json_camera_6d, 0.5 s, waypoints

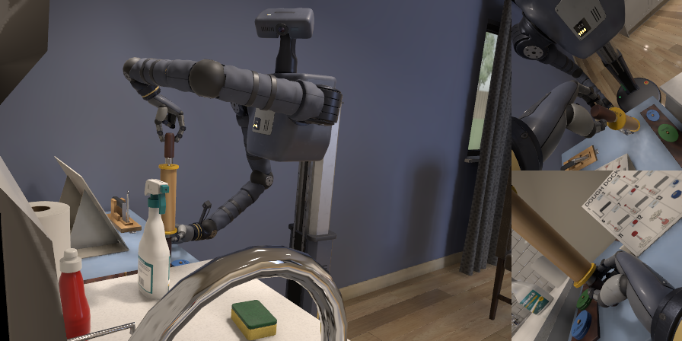R -286 220 1343, -5 20 -98, -97 -22 0, 22, tips 15 29 124, 21 65 126, 6 66 126, -11 64 122, -28 61 109. L -267 -102 1284, -7 98 16, -85 3 -53, 27, tips 15 -24 124, 24 -66 125, 7 -65 125, -10 -42 56, -22 -42 51. Base. Camera 535, 7 -98 -17
{"right": {"position": [-0.286, 0.220, 1.343], "rotation": [0.219, -0.955, -0.201, -0.975, -0.224, 0.002], "gripper": 0.022, "thumb": [0.015, 0.029, 0.124], "index": [0.021, 0.065, 0.126], "middle": [0.006, 0.066, 0.126], "ring": [-0.011, 0.064, 0.122], "little": [-0.028, 0.061, 0.109]}, "left": {"position": [-0.267, -0.102, 1.284], "rotation": [0.530, 0.174, -0.830, -0.845, 0.029, -0.534], "gripper": 0.027, "thumb": [0.015, -0.024, 0.124], "index": [0.024, -0.066, 0.125], "middle": [0.007, -0.065, 0.125], "ring": [-0.010, -0.042, 0.056], "little": [-0.022, -0.042, 0.051]}, "base": [0.000, 0.000, 0.000]}

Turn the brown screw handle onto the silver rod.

{"right": {"position": [-0.285, 0.225, 1.345], "rotation": [0.212, -0.954, -0.212, -0.976, -0.217, 0.002], "gripper": 0.007, "thumb": [0.014, 0.057, 0.112], "index": [0.020, 0.046, 0.119], "middle": [0.006, 0.059, 0.124], "ring": [-0.011, 0.059, 0.120], "little": [-0.028, 0.061, 0.109]}, "left": {"position": [-0.268, -0.101, 1.281], "rotation": [0.994, 0.050, 0.097, 0.087, 0.169, -0.982], "gripper": 0.044, "thumb": [0.015, -0.017, 0.124], "index": [0.024, -0.076, 0.125], "middle": [0.007, -0.076, 0.125], "ring": [-0.010, -0.040, 0.062], "little": [-0.021, -0.039, 0.057]}, "base": [0.000, 0.000, 0.000]}
